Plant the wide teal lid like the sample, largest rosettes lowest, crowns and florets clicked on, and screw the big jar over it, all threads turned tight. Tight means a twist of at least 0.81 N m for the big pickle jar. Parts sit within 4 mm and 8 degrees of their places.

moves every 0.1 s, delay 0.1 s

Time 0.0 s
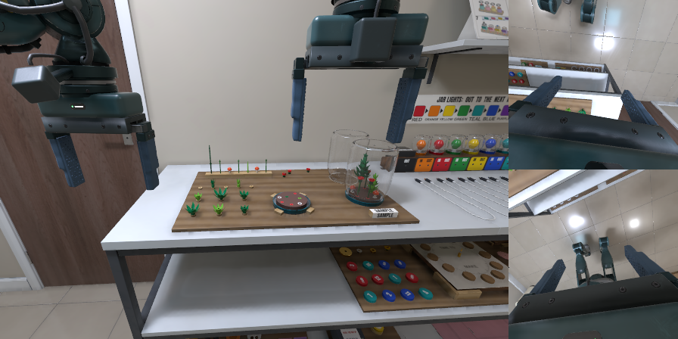C522 R528518319500600500600500491110e573479261 L447536325501600500400501508110e395496271 E505522

hold
R500498500 L500498500
R500492500e500492500 L500492500e500492500
R500485500e500483500 L500485500e500484500
R500478500e500479500 L500479500e500479500
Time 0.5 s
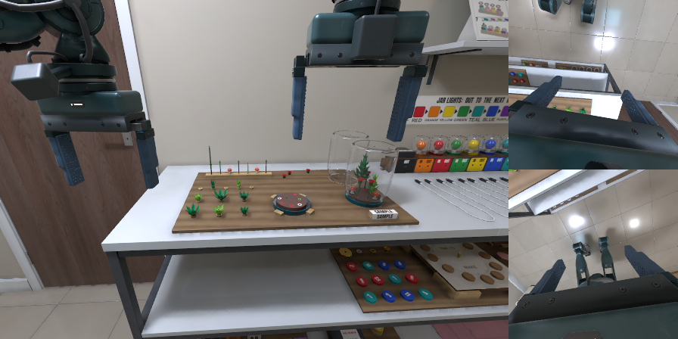C522 R528517319500600499600500491110e573480261 L447535325501600500400501508110e395497271 E505522

R500474500e499479501 L500475500e501478500
R500475500e499479500 L500475500e501478500
R500479500e500479500 L500478500e500479500
R500480500e500479500 L500479500e500479500
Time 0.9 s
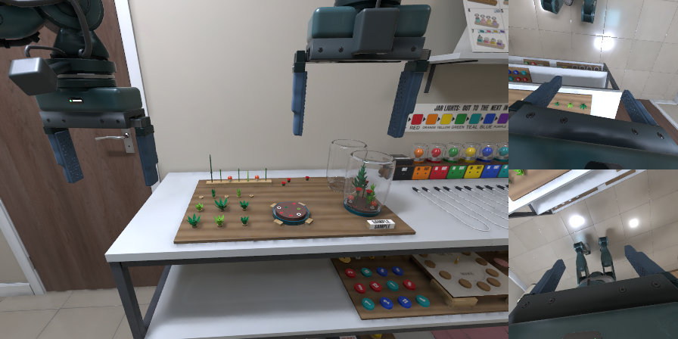C522 R528516319500600499600500491110e572480261 L447534325501600500400501508110e395497271 E505522

R500479500e500479500 L500479500e500479500
R500479500e500479500 L500479500e500479500
R500479500e500479500 L500479500e500479500
R500481500e500480500 L500482500e500480500
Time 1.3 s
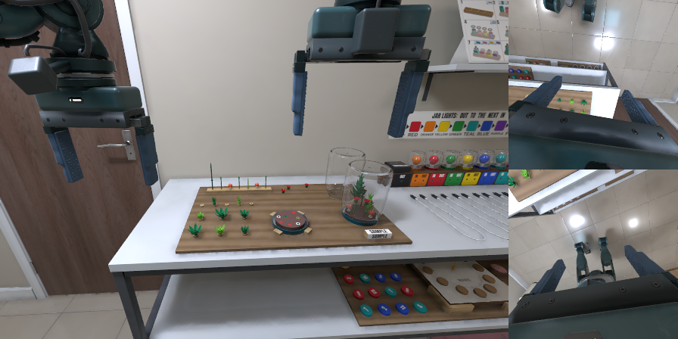C522 R528516319500600500600500491110e572480261 L447534325501600500400501508110e395497271 E505522

R500486500e502480500 L500487500e498482500
R500494500e502487500 L500493500e498489500
R500499500
hold
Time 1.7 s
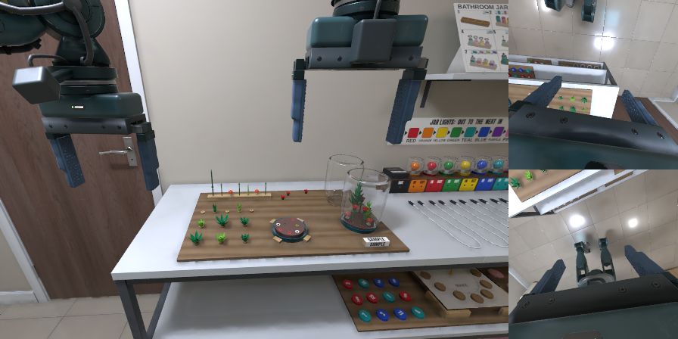C522 R528518319500600500600500491110e573479261 L447536325501600500400501508110e395496271 E505522

hold
hold
hold
B504499496
B513498487
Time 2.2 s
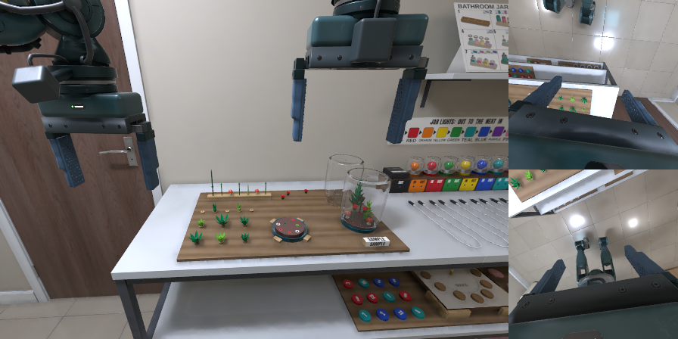C522 R528518319500600500600500491110e573479261 L447536325501600500400501508110e395496272 E505522

B525497476
B536495465
B546492456
B552491450
